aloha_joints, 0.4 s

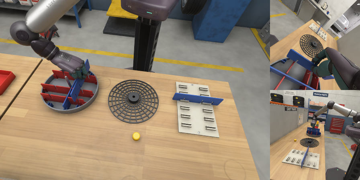R joints 0 73 -32 52 -118 -94 38, 617 -27 134, -2 6 -100, -32 94 6, 0, tips 15 39 124, 25 53 126, 7 53 126, -10 43 56, -22 42 51. Torso joints 826. Base. Camera 893 352 630, -54 -22 -82, -45 89 5
[-0.008, 1.270, -0.560, 0.913, -2.067, -1.641, 0.655, 0.00, 0.015, 0.039, 0.124, 0.025, 0.053, 0.126, 0.007, 0.053, 0.126, -0.010, 0.043, 0.056, -0.022, 0.042, 0.051, 0.826, 0.000, 0.000, 0.000]

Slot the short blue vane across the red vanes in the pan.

[0.004, 1.322, -0.546, 0.915, -2.048, -1.601, 0.610, 0.00, 0.017, 0.051, 0.119, 0.022, 0.047, 0.123, 0.006, 0.046, 0.122, -0.010, 0.043, 0.056, -0.022, 0.042, 0.051, 0.826, 0.000, 0.000, 0.000]
